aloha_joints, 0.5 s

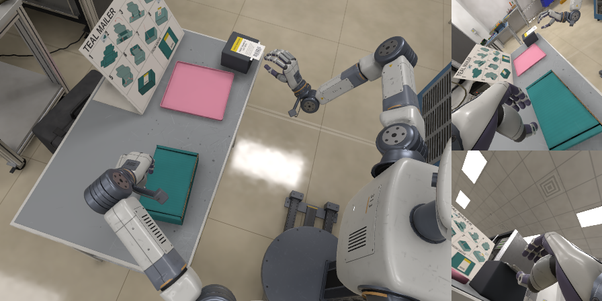R joints 43 87 -99 99 -75 -91 157, 471 -563 79, 94 -32 -10, 11 -1 99, 32, tips 15 23 124, 21 70 126, 4 71 125, -12 71 122, -28 73 109. L joints 89 13 -72 46 106 -78 -51, 681 29 160, 0 -2 -100, -12 99 -2, 36, tips 15 -21 125, 21 -72 125, 4 -73 125, -12 -73 122, -27 -75 109. Torso joints 587. Base. Camera 435 288 994, 7 -44 -89, -95 -30 7
[1.554, 0.234, -1.248, 0.811, 1.855, -1.366, -0.896, 0.38, 0.015, -0.021, 0.125, 0.021, -0.072, 0.125, 0.004, -0.073, 0.125, -0.012, -0.073, 0.122, -0.027, -0.075, 0.109, 0.749, 1.518, -1.722, 1.733, -1.303, -1.594, 2.733, 0.33, 0.015, 0.023, 0.124, 0.021, 0.070, 0.126, 0.004, 0.071, 0.125, -0.012, 0.071, 0.122, -0.028, 0.073, 0.109, 0.587, 0.000, 0.000, 0.000]

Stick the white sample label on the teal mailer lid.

[1.554, 0.234, -1.249, 0.810, 1.855, -1.366, -0.895, 0.38, 0.015, -0.021, 0.125, 0.021, -0.072, 0.125, 0.004, -0.072, 0.125, -0.012, -0.072, 0.122, -0.027, -0.075, 0.109, 0.730, 1.527, -1.716, 1.621, -1.299, -1.586, 2.850, 0.34, 0.015, 0.023, 0.124, 0.021, 0.070, 0.126, 0.004, 0.071, 0.125, -0.012, 0.071, 0.122, -0.028, 0.073, 0.109, 0.587, 0.000, 0.000, 0.000]
